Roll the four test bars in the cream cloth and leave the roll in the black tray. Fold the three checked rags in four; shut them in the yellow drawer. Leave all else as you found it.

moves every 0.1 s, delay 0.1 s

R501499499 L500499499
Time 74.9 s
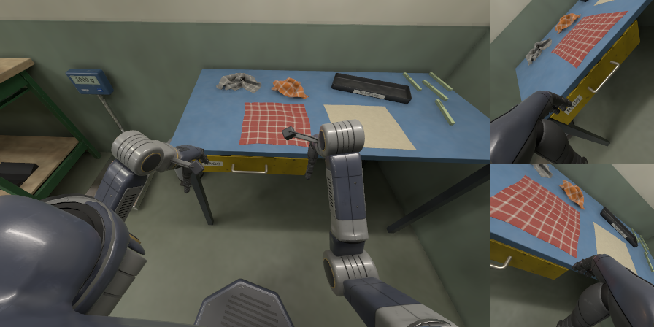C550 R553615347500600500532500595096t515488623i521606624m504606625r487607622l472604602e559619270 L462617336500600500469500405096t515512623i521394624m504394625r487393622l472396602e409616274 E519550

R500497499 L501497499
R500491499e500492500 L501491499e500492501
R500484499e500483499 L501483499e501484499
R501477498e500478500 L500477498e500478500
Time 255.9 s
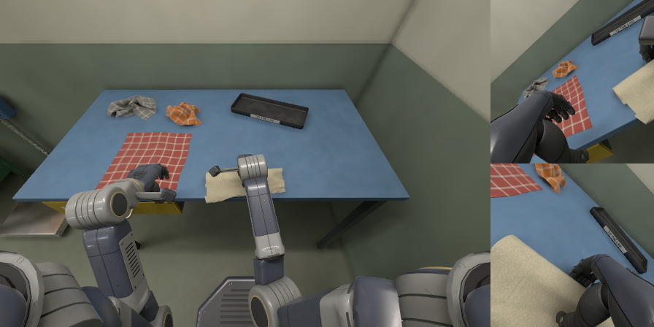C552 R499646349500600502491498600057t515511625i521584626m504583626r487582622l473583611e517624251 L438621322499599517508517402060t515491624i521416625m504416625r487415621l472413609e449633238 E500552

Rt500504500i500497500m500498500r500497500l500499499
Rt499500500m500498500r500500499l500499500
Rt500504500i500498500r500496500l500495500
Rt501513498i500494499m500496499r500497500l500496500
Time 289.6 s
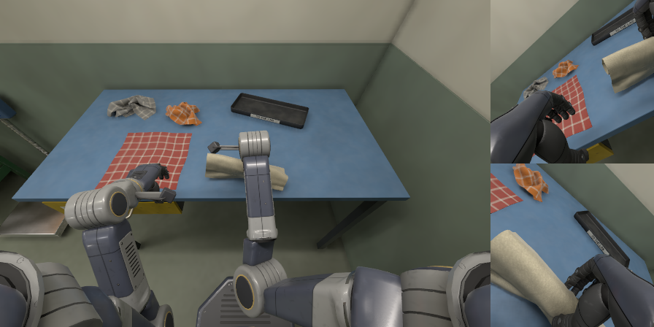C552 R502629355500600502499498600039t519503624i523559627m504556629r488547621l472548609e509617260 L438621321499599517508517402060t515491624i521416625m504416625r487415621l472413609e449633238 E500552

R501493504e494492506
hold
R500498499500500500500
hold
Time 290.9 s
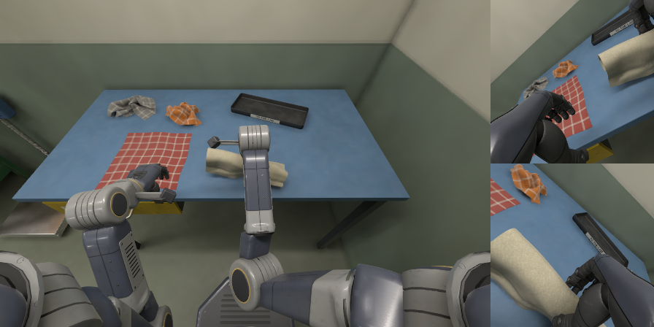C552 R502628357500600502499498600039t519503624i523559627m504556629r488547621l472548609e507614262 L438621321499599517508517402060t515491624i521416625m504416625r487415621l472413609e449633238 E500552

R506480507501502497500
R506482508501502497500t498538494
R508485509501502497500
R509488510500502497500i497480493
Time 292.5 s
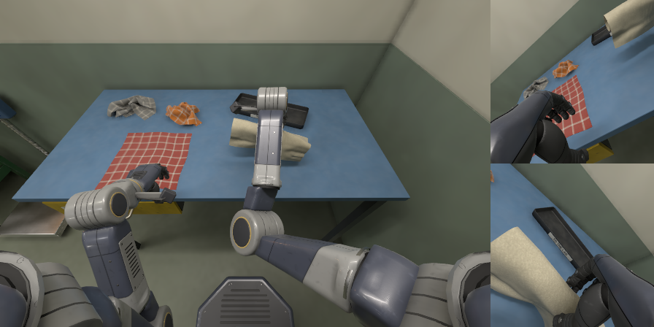C552 R524614380513599505513493599038t518505624i523559628m506557630r488547621l472548609e507602284 L438621321499599517508517402060t515491624i521416625m504416625r487415621l472413609e449633238 E500552

R527497520501503499500
R528497521502503499500
R530498522501503498500
R529498521501502498500
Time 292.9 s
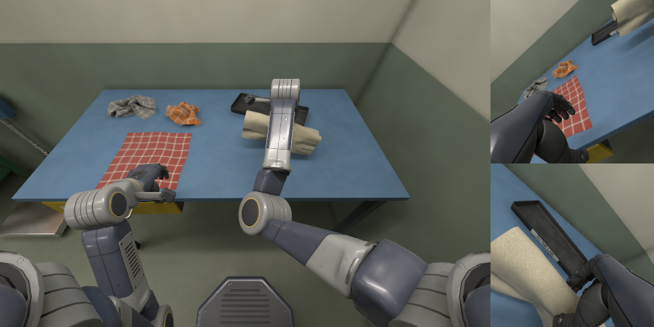C552 R536614390516599506518491598038t518505624i523559628m506557630r488547621l472548609e512599292 L438621321499599517508517402060t515491624i521416625m504416625r487415621l472413609e449633238 E500552

R518498512
R506498502501501500500
R500497498
hold
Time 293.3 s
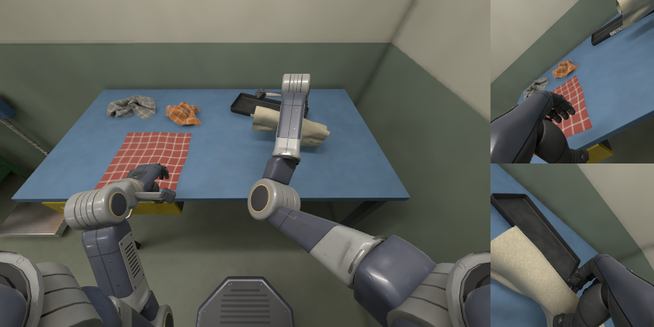C552 R544614396518598507520490597038t518505624i523559628m506557630r488547621l472548609e516596297 L438621321499599517508517402060t515491624i521416625m504416625r487415621l472413609e449633237 E500552

hold
hold
hold
hold
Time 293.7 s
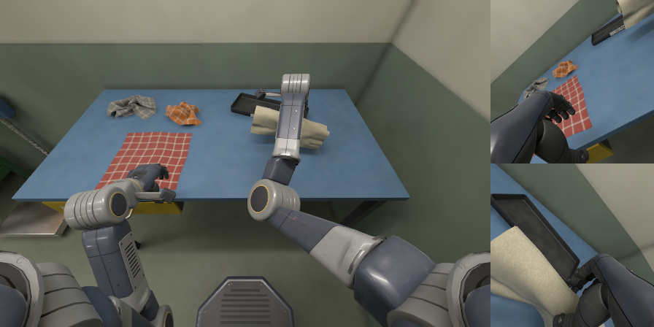C552 R544613396518598507520490597038t518505624i523559628m506557630r488547621l472548609e516596297 L438621321499599517508517402060t515491624i521416625m504416625r487415621l472413609e449633238 E500552

hold
hold
hold
hold
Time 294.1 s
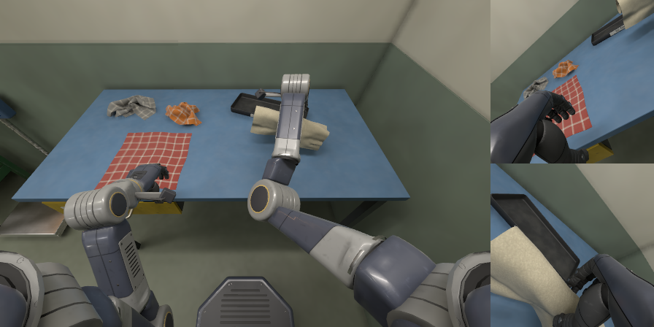C552 R544613396518598507520490597038t518505624i523559628m506557630r488547621l472548609e516596297 L438621321499599517508517402060t515491624i521416625m504416625r487415621l472413609e449633238 E500552

B506502500
B516506500
B527510500
L498502503500500500500 B537514500
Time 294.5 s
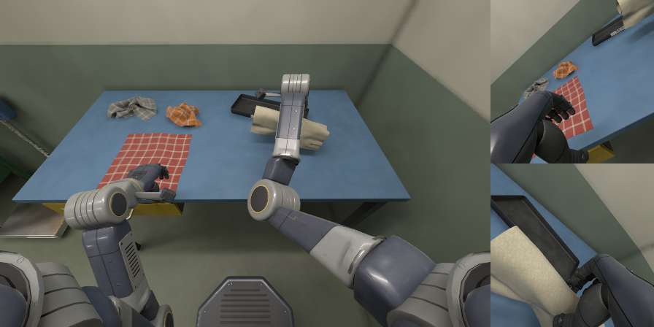C552 R544613397518598507520489597038t518505624i523559628m506557630r488547621l472548609e516596299 L438621322499598518508518402060t515491624i521416625m504416625r487415621l472413609e448633240 E500552

B545517500
B549519500
B551519500
B550519500
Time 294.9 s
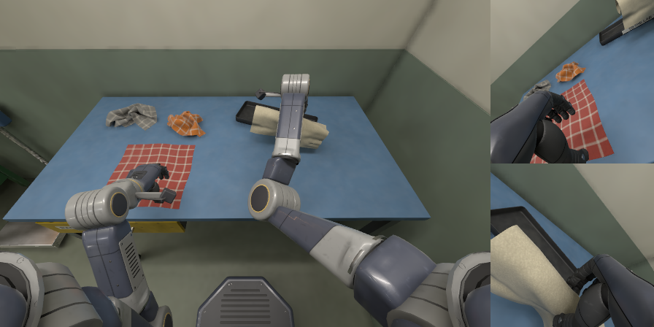C552 R544614396518598507520490597038t518505624i523559628m506557630r488547621l472548609e517596297 L438621321499598517508517402060t515491624i521416625m504416625r487415621l472413609e449633237 E500552

B547518500
B542516500
B535513500
B525509500
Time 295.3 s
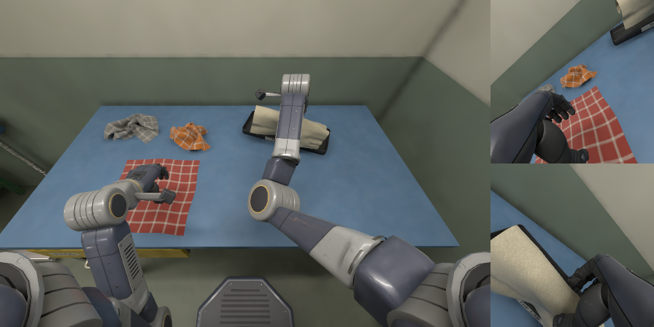C552 R544614395518598507520490597038t518505624i523559628m506557630r488547621l472548609e517596296 L438621321499598517508517402060t515491624i521416625m504416625r487415621l472413609e449633236 E500552

B514505500
hold
hold
hold
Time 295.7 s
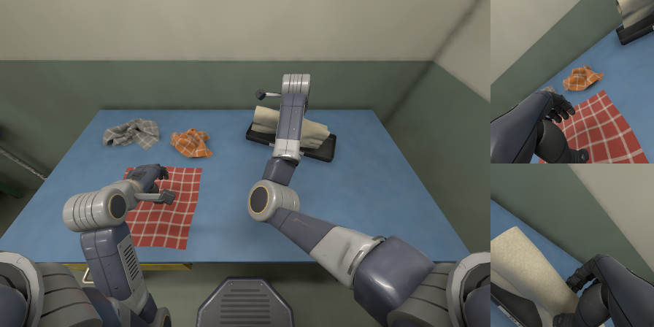C552 R544614395518598507520490597038t518505624i523559628m506557630r488547621l472548609e517596295 L438621320499598517508517402060t515491624i521416625m504416625r487415621l472413609e449633235 E500552

hold
hold
hold
hold
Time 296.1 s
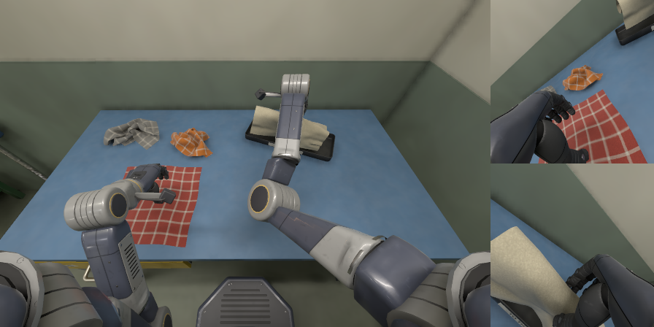C552 R544614396518598507520490597038t518505624i523559628m506557630r488547621l472548609e516596297 L438621321499598517508517402060t515491624i521416625m504416625r487415621l472413609e449633237 E500552

hold
L501499498
hold
hold
